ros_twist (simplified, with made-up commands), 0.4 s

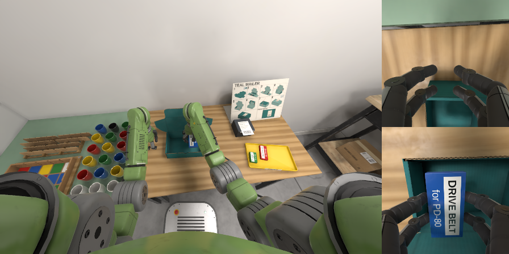R 507 -12 115, 0 -1 -100, -6 100 -1, 49, tips 19 -31 146, 18 34 146, -18 34 146, -18 -31 146. L 465 229 126, 0 0 -100, 100 6 0, 24, tips 19 20 147, 18 -20 146, -18 -20 147, -18 21 147. Base. Head 0 54. Camera 106 1 803, 58 0 -81, 0 -100 0

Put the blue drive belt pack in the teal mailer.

right_twist: {linear: {x: -0.002, y: 0.182, z: -0.084}, angular: {x: -0.01, y: 0.01, z: 0.00}}
right_gripper: {position: 0.034}
right_thumb: {thumb_x: 0.000, thumb_y: 0.000, thumb_z: 0.000}
right_index: {index_x: 0.000, index_y: 0.000, index_z: 0.000}
right_middle: {middle_x: 0.000, middle_y: 0.000, middle_z: 0.000}
right_ring: {ring_x: 0.000, ring_y: 0.000, ring_z: 0.000}
left_twist: {linear: {x: 0.000, y: 0.002, z: -0.001}, angular: {x: 0.00, y: 0.00, z: 0.00}}
left_gripper: {position: 0.025}
left_thumb: {thumb_x: 0.000, thumb_y: 0.000, thumb_z: 0.000}
left_index: {index_x: 0.000, index_y: 0.000, index_z: 0.000}
left_middle: {middle_x: 0.000, middle_y: 0.000, middle_z: 0.000}
left_ring: {ring_x: 0.000, ring_y: 0.000, ring_z: 0.000}
cmd_vel: {linear: {x: 0.000, y: 0.000}, angular: {z: 0.000}}
head: {pan: 0.00, tilt: 0.00}
